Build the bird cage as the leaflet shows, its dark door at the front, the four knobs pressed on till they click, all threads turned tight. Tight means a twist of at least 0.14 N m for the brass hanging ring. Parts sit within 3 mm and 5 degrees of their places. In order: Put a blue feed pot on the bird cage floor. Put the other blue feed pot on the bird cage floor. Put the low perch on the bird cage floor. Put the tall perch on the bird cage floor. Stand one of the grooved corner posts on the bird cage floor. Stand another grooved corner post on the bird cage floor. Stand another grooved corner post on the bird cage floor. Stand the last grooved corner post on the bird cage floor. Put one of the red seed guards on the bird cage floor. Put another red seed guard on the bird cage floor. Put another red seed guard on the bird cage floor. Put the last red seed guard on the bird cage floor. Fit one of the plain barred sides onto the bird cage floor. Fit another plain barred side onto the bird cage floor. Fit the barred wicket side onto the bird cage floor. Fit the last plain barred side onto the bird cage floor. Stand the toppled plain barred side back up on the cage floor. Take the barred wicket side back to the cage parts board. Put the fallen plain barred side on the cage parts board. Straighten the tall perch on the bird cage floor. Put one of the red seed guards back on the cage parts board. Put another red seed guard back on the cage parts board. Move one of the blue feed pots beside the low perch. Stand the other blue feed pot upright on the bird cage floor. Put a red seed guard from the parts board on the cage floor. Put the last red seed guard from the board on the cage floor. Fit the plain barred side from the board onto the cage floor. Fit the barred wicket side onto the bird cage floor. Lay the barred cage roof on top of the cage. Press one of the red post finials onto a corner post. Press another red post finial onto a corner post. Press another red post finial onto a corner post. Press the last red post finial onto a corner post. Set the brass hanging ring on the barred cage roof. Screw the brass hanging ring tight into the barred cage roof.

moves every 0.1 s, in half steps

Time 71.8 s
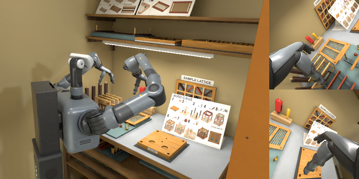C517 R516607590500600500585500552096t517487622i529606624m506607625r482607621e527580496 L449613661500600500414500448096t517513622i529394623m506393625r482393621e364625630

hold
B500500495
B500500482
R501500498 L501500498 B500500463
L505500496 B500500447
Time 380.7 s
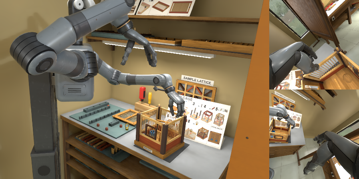C517 R503538469500600500598500521096t517487622i529606623m506607625r482607621e431524397 L566626550506600495431508572018t517471623i525435625m506436624r487460567e469590611

L478492503493472492500
L475506504492466491500
L473510503493466490500
L472512501494466491500
L470510500496464492500
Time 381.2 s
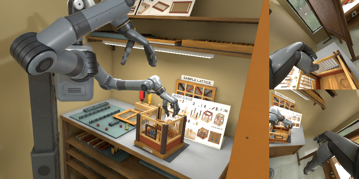C517 R503538470500600500598500521096t517487622i529606623m506607625r482607621e431524397 L559628550517598491413519546018t517471623i525435625m506436624r487460567e456600612

L470508497498464493500
L470506497499464494500
L470504497500464497500
L470502497500464497500
L471502499500464500500
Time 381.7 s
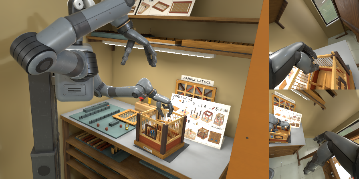C517 R503538470500600500598500521096t517487622i529606623m506607625r482607621e431524397 L551628550523597497404524513018t517471623i525435625m506436624r487460567e444610603

L473502500502464501500
L473502500502464504500
L474502498502464504500
L476498499499464504500
L476496499500464507500
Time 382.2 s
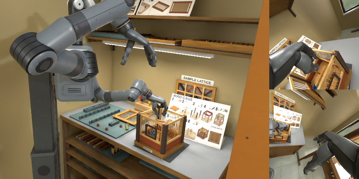C517 R503538469500600500598500521096t517487622i529606623m506607625r482607621e431524397 L543628550520598504404521479018t517471623i525435625m506436624r487460567e440616593

L477494498500466507500
L478492496500466507500
L478490496498466509500e516504465
L476488495497466510500e525498476
L476486495496464509500e530494483
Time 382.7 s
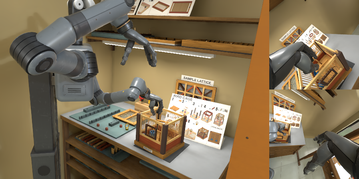C517 R503538469500600500598500521096t517487622i529606623m506607625r482607621e431524397 L537625550512599507415513448018t517471623i525435625m506436624r487460567e443617583

L478488496496466509500e526496475
L481496496496468509500e515500466
L484506495497472508500
L490518497496482505500
L496526499
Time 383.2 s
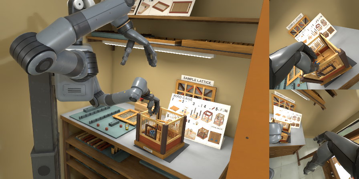C517 R503538469500600500598500521096t517487622i529606623m506607625r482607621e431524397 L532627549505600505430506429018t517471623i525435625m506436624r487460567e445617576

L497518500
hold
L500502500
hold
hold
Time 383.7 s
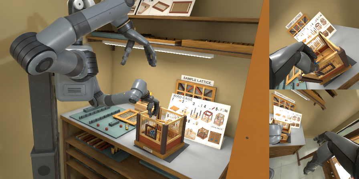C517 R503538470500600500598500521096t517487622i529606623m506607625r482607621e431524397 L532628549505600505430506429018t517471623i525435625m506436624r487460567e444618576

hold
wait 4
L500500503
hold
hold
hold
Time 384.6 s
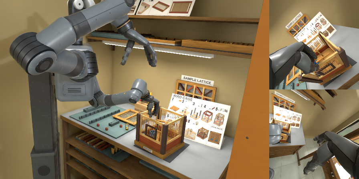C517 R503538469500600500598500521096t517487622i529606623m506607625r482607621e431524397 L532628549505600505430506429018t517471623i525435625m506436624r487460567e444618576

L500516500500498500500
L499534502502498501500
L497538500
L498530499
L500516500
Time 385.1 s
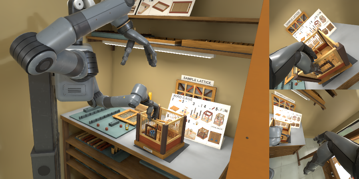C517 R503538469500600500598500521096t517487622i529606623m506607625r482607621e431524397 L532636549504600505430507429018t517471623i525435625m506436624r487460567e442618577

hold
hold
L500500500
Lt500498500i500505499m500502500
Lt500496500i499507499m500505500
Lt500496500
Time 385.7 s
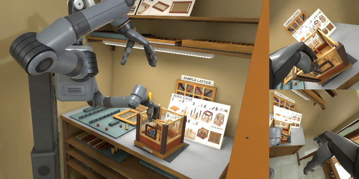C517 R503538469500600500598500521096t517487622i529606623m506607625r482607621e431524397 L532636549504600505430507429012t517468623i525441624m506439625r487460567e442618577

Lt500496500i500504500m500505500
Lt500496500i500504500m500505500
Lt500496500i500504500m500505500
Lt500498500i500505500m500505500
Lt500494498i500502499m500503498
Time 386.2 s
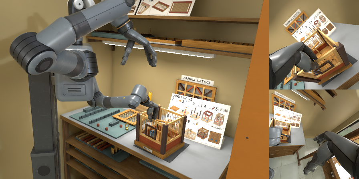C517 R503538469500600500598500521096t517487622i529606623m506607625r482607621e431524397 L532636549504600505430507429004t517466624i524445625m506445625r487460567e442618577

Lt502481493i499508497m500507496r500500498
Lt504470486i499513493m500512492r500500497
Lt504469485i499515493m500514492
Lt504469486i499516493m500515492r500500497
Lr500500497
hold
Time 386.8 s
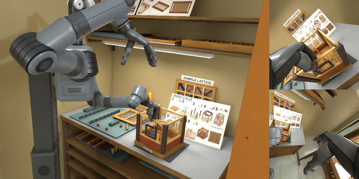C517 R503538470500600500598500521096t517487622i529606623m506607625r482607621e431524397 L532636549504600505430507429001t517462623i524445624m506445624r487460562e442618577

Lt505470485r500500497
Lt506470485m500516491r500504500
hold
hold
Li499517492r500502501
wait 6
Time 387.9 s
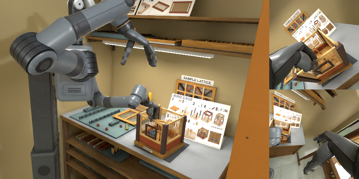C517 R503538470500600500598500521096t517487622i529606623m506607625r482607621e431524397 L532636549504600505430507429001t517462623i524445624m506445624r487465562e442618577

Le514494525
Le536482559
L500498500e550470577
Le556460576
Le555452571
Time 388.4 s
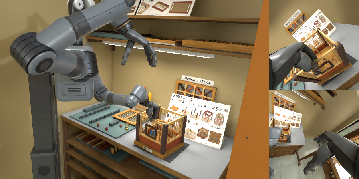C517 R503538470500600500598500521096t517487622i529606623m506607625r482607621e431524397 L532636549504600506430507429001t517462623i524445624m506445624r487465562e451612592

L501498498e557446565
Le557440560
Le556434552
Le554430545
L500498500e556424539
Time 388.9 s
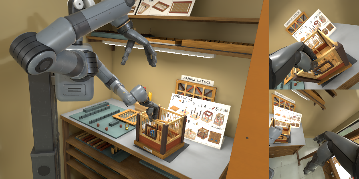C517 R503538469500600500598500521096t517487622i529606623m506607625r482607621e431524397 L532636549505600506430507429001t517462623i524445624m506445624r487465562e467595607

Le555418531
Le553414522
Le552410514
L498498499e548410506
Le545408496
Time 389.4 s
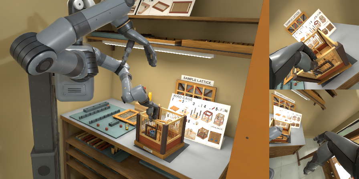C517 R503538470500600500598500521096t517487622i529606623m506607625r482607621e431524397 L532636549505600505430507429001t517462623i524445624m506445624r487465562e481572612

Le543402489
Le535416483
hold
hold
hold
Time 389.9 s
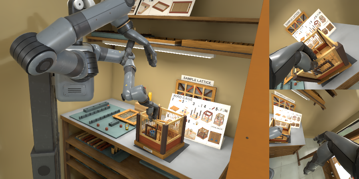C517 R503538469500600500598500521096t517487622i529606623m506607625r482607621e431524397 L532636549504600505430507429001t517462623i524445624m506445624r487465562e488556609

hold
L500500500
Le495514504
Le488534506
L500498500e486534509
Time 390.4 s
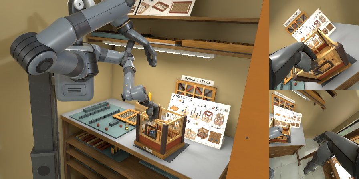C517 R503538469500600500598500521096t517487622i529606623m506607625r482607621e431524397 L532636549504600505430507429001t517462623i524445624m506445624r487465562e487560610

L499482502e495502506
L499462502e502478504
L500450500e501470508
L498448499
L498446499
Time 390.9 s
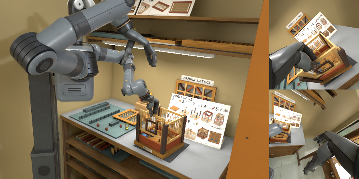C517 R503538470500600500598500521096t517487622i529606623m506607625r482607621e431524397 L532626549504600505430507429001t517462623i524445624m506445624r487465562e486556612

L500446500
L500446500
L500446500
L500448500
L500448500
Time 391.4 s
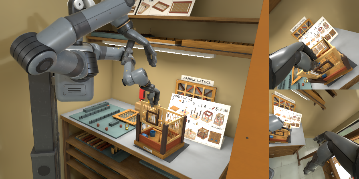C517 R503538470500600500598500521096t517487622i529606623m506607625r482607621e431524397 L532612549504600505430507429001t517462623i524445624m506445624r487465562e485550614

L500446500
L500446500
L499446502
L498446506
L495442526500502500500
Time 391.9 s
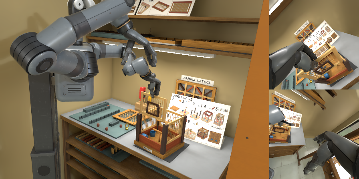C517 R503538469500600500598500521096t517487622i529606623m506607625r482607621e431524397 L532597549504600505430507429001t517462623i524445624m506446624r487465562e484545616

L490440550
L486454576501502498500
L482472594
L481486596503504500500e412474562
L483496587e413484553
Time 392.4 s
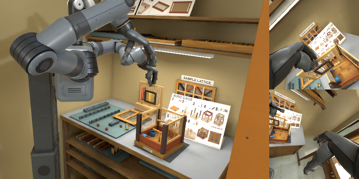C517 R503538470500600500598500521096t517487622i529606623m506607625r482607621e431524397 L528587570505600506428508431001t517462623i524445624m506446624r487465562e466537632

L488500573500502500500e425540544
L490502560500502500500e440584530
L492504554e447592521
L493504552503500500500e453574513
L491508558e442556514
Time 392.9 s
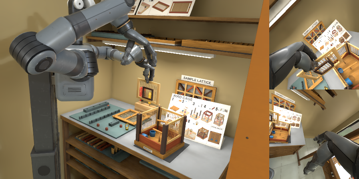C517 R503538470500600500598500521096t517487622i529606623m506607625r482607621e431524397 L525587587505600506427508432001t517462623i524445624m506446624r487465562e449554640

L487510578501502498500e417524518
L484514595e397482521
L481518603501502498500
L484518602501502498500
L487520598503502500500
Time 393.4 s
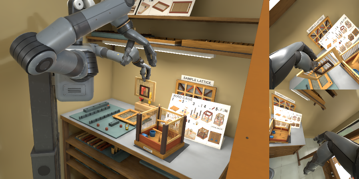C517 R503538470500600500598500521096t517487622i529606623m506607625r482607621e431524397 L521591613506600506426509433001t518462623i524445624m506446624r487465562e423547644

L490522587e440386483
L495516561501500498500
L499508529e496402472
L502508511500504500500e502452484
L500510513e493516502
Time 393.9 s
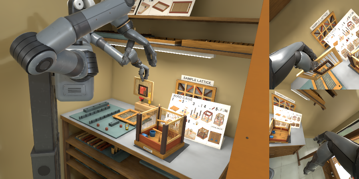C517 R503538469500600500598500521096t517487622i529606623m506607625r482607621e431524397 L520595627506600507425510435001t518462623i524445624m506446624r487465562e415523638

L497506528500498500500e482540511
L492508534e481534508
L495504526500500497500e485526504
L496506522e485520504
L495508526e485524504
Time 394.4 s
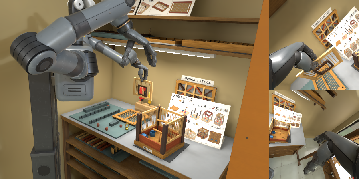C517 R503538470500600500598500521096t517487622i529606623m506607625r482607621e431524397 L519597634507600507425510435001t518462623i524445624m506446624r487465562e411531640

L495518554
L491534586
L487542598501500498500
L484546598e481524498
L482548591500498500500
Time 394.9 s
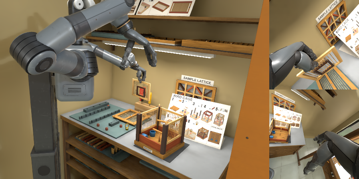C517 R503538470500600500598500521096t517487622i529606623m506607625r482607621e431524397 L516606656507599507425510435001t518462623i524445624m506446624r487465562e405540641

L475548584501496498500
L461550576501496498500
L448552571500496500500e468530493
L432548562500496500500e457524488
L421544553500494500500
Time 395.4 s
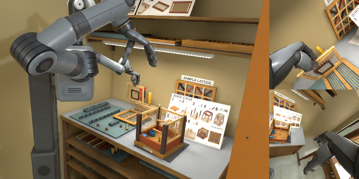C517 R503538470500600500598500521096t517487622i529606623m506607625r482607621e431524397 L504620676507599507427510433000t518462623i524445624m506446624r487465562e398547639

L412540544500492500500
L410536538499492502500
L410534538499492502500
L410532540499492502500
L411532546498492503500e459520475
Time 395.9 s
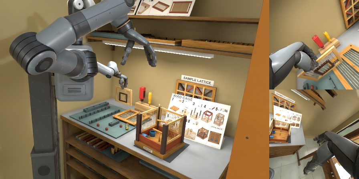C517 R503538469500600500598500521096t517487622i529606623m506607625r482607621e431524397 L479631688506600507432509427000t518462623i524445624m506446624r487465562e383553632

L415536551498490503500e466530475
L427540548498490503500
L443542540499492502500
L467540525
L487532510499498502500
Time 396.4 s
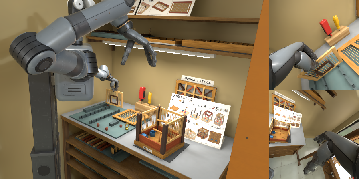C517 R503538470500600500598500521096t517487622i529606623m506607625r482607621e431524397 L461641699504600505437506423000t518462623i524445624m506446624r487465562e378559628

L499518502
hold
hold
hold
hold
hold
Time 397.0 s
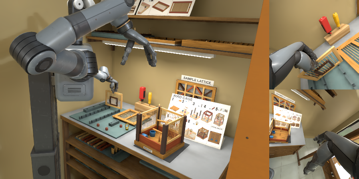C517 R503538470500600500598500521096t517487622i529606623m506607625r482607621e431524397 L461644699503600504437505422000t518462623i524445624m506446624r487465562e379560629

hold
L500504500503504500500
L498508499503508500500
L498510499503510500500
L499508502503508500500
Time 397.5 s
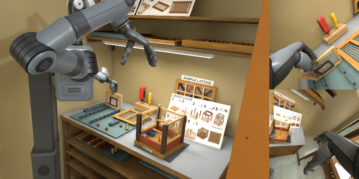C517 R503538470500600500598500521096t517487622i529606623m506607625r482607621e431524397 L461646699503600506433507426000t518462623i524445624m506446624r487465562e379560629

L499504502
L500502500500502500500
hold
hold
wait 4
L500498497
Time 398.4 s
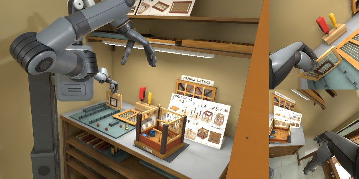C517 R503538470500600500598500521096t517487622i529606623m506607625r482607621e431524397 L461646699503600506432507427000t518462623i524445624m506446624r487465562e379560629

hold
hold
hold
L500506500
L500510500
L500512500
